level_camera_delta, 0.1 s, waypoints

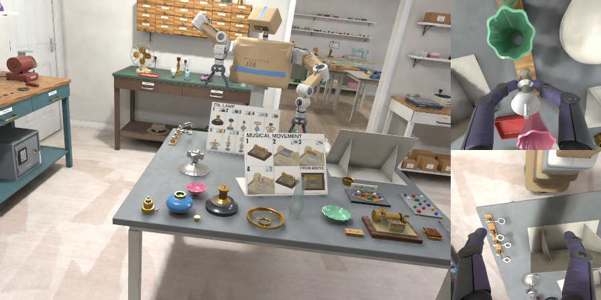R -11 443 2256, 0 100 0, 97 0 -23, 126, tips 0 -74 146, 0 74 147. L 510 668 2025, 1 100 1, 97 -1 -23, 21, tips 0 19 145, 0 -19 146. Base. Camera 766, 4 36 93, 99 -10 0

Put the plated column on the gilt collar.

R499500500500500500500 L514469499500501501486t500474488i500538479 B500500499
